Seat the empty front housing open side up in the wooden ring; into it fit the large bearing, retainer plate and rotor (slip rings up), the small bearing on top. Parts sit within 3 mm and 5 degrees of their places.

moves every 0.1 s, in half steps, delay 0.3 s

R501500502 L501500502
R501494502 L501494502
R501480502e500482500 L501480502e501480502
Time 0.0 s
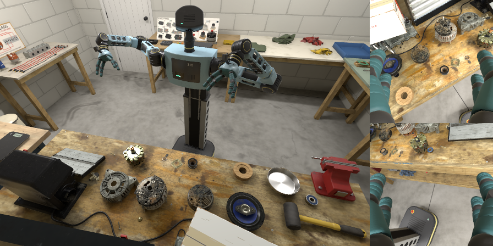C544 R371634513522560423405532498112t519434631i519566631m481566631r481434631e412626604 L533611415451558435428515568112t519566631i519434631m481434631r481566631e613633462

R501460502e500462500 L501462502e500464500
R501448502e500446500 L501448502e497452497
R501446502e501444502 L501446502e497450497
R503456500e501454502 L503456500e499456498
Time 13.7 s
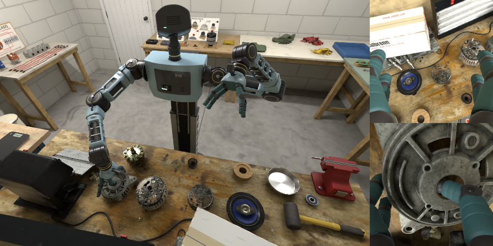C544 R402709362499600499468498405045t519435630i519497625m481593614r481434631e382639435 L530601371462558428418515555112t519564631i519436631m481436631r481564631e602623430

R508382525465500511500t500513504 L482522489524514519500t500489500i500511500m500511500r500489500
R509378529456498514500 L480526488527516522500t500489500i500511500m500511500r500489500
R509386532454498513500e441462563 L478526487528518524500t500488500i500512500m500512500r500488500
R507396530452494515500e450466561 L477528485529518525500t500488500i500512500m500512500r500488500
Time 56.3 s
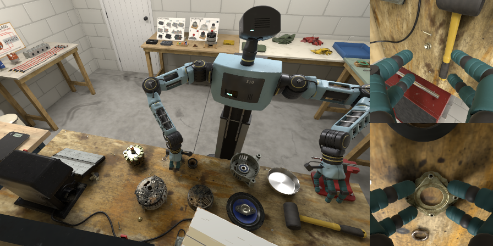C544 R481721393500600500484500401033t519476609i519525610m481526610r481475610e451630454 L631671323503585447512552584048t519532631i519469631m481469631r481531631e688616401

R530380485486512499500e490456522
R549388474476518499500
R567406464467524499500
R578422460462528498500
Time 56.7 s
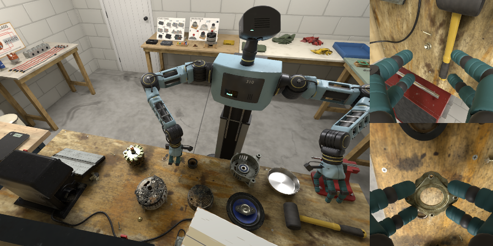C544 R482705392500600497482497402033t519476609i519525610m481526610r481475610e449624458 L631671323503585447512552584048t519532631i519469631m481469631r481531631e688616401

R590434458462532496500
R600444460462534493500
R612452462468536488500
R625460467474540482500e529500420
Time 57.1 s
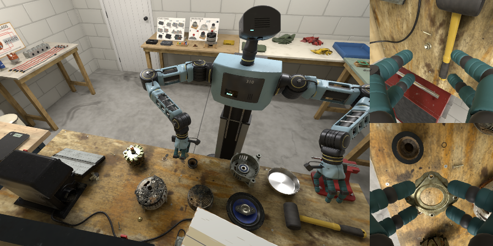C544 R494692385499598478468479408033t519476609i519525610m481526610r481475610e449621457 L631671323503585447512552584048t519532631i519469631m481469631r481531631e688616401

R634470475482540476500
R639480481488542473500
R641490490495540470500
R641496493500540469500
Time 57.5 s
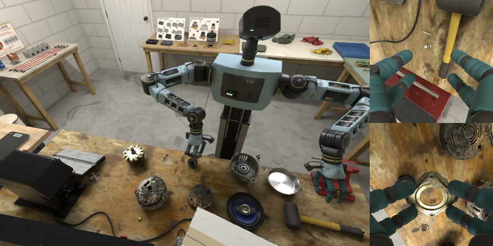C544 R513685379500593464448469421033t519476609i519525610m481526610r481475610e453621445 L631671323503585447512552584048t519532631i519469631m481469631r481531631e688616401

R641498499507540471500e574530408
R638500501512542474500e587526408
R630502505520540480500e594520412
R620504508527540488500
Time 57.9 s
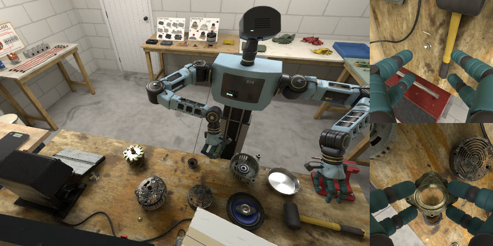C544 R535684377506593463427479435033t519476609i519525610m481526610r481475610e463626430 L631671323503585447512552584048t519532631i519469631m481469631r481531631e688616401

R604506511533536496500
R590506513537532500500
R575506515537528503500
R565506515535526504500
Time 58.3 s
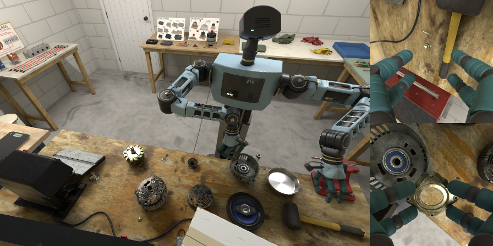C544 R555685378506596474413492451033t519476609i519525610m481526610r481475610e479629417 L631671323503585447512552584048t519532631i519469631m481469631r481531631e688616401

R553504513531520505500
R540502510524516503500
R525500508515510503500
R512500505
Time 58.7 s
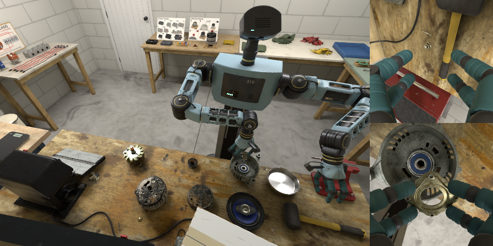C544 R567686380501600493407498464033t519476609i519525610m481526610r481475610e494631410 L631671323503585447512552584048t519532631i519469631m481469631r481531631e688616401

hold
R500498503499500498500
hold
hold
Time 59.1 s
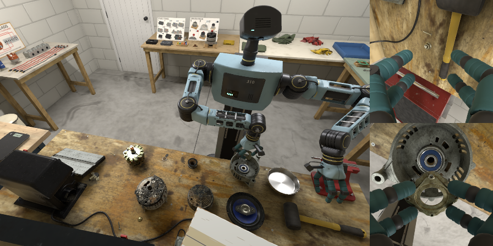C544 R570686381499600500405499468033t519476609i519525610m481526610r481475610e499632409 L631671323503585447512552584048t519532631i519469631m481469631r481531631e688616401

hold
R500520497
R504542492
R505568485
R507584481
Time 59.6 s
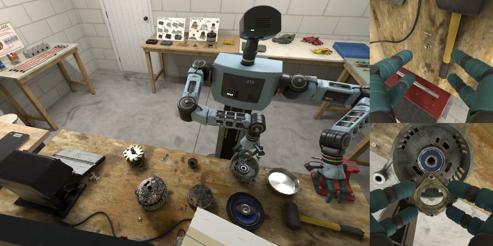C544 R570686381500600500405500468033t519476609i519525610m481526610r481475610e499632409 L631671323503585447512552584048t519532631i519469631m481469631r481531631e688616401

R506590482500500500500e524532503
R502588487
R500574494
R497558500
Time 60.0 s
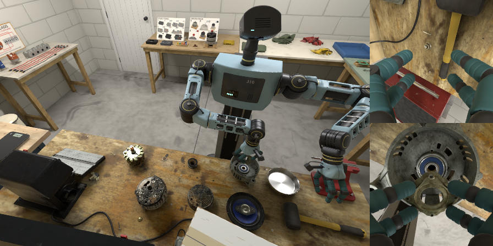C544 R571697378500600500405500468033t519476609i519525610m481526610r481475610e502637409 L631671323503585447512552584048t519532631i519469631m481469631r481531631e688616401

R497540503
R498528504
R500516503
hold
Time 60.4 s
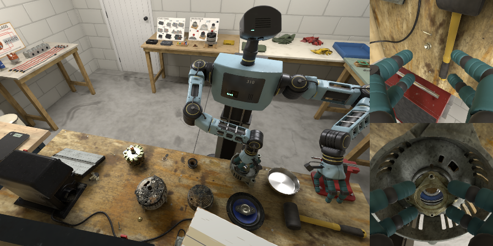C544 R572709377500600501405500468033t519476609i519525610m481526610r481475610e504641410 L631671323503585447512552584048t519532631i519469631m481469631r481531631e688616401

hold
hold
hold
Rt500503499i500495498m500495498r500505498
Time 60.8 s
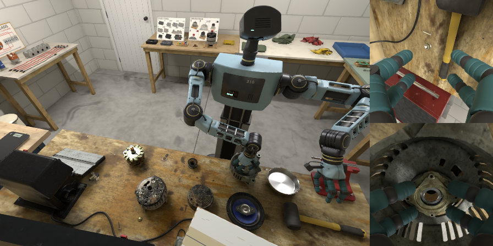C544 R572711377500600500405500468033t519476609i519525610m481526610r481475610e504642411 L631671323503585447512552584048t519532631i519469631m481469631r481531631e688616401

R498496504t500500499i500501500m500500501r500500501
R498494504t500498501i500501501m500501501r500499501
R498488501t500497502i500502502m500502502r500498502
R498470501i500502502m500502502r500498502
R498450504t500498502m500501501
R496422508r500499500
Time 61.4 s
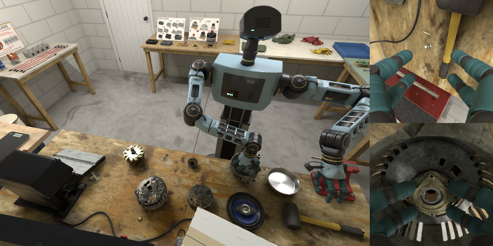C544 R572711377500600500405500468035t519475610i519526610m481526611r481474610e504642411 L631671323503585447512552584048t519532631i519469631m481469631r481531631e688616401

R495404512e484456490
R495404512
R495418512
R498446510
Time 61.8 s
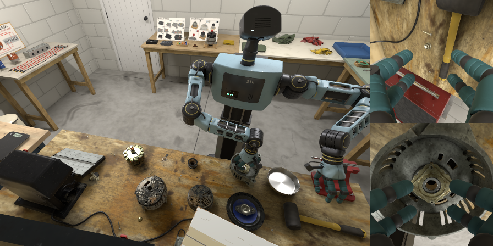C544 R571701378500600500405500468038t519473611i519527612m481527612r481473612e502638410 L631671323503585447512552584048t519532631i519469631m481469631r481531631e688616401

hold
hold
hold
hold
